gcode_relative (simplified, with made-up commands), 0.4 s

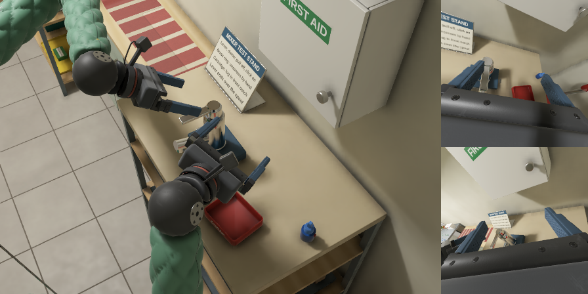R 750 -19 363, 67 70 -26, 63 -71 -31, 110. L 680 179 304, 84 2 -54, 15 -97 21, 110. Base. Camera 605 -571 1090, 12 60 -79, 98 -21 -1

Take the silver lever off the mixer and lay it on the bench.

T2 G91 G1 X-13.7 Y20.9 Z-10.0 A5.4 B4.7 C4.3 S110.0
